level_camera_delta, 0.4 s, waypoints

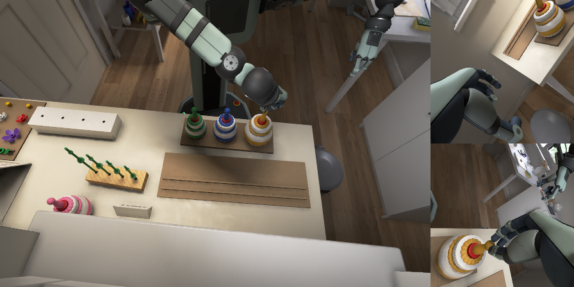R 167 538 406, 0 100 0, 80 0 60, 5, tips 13 30 105, 20 47 105, 5 48 105, -8 34 55. L 453 517 557, 0 100 0, 27 0 96, 38, tips 13 -5 95, 13 -74 96, 5 -37 62, -8 -34 55. Base. Camera 1478, 2 88 47, 100 -2 0

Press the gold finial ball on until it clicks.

R500502500500500500495t502520493i498490496m500491496r500500498 L500500500500500500501t500500500i500500501m500500500r500500500 B500500500
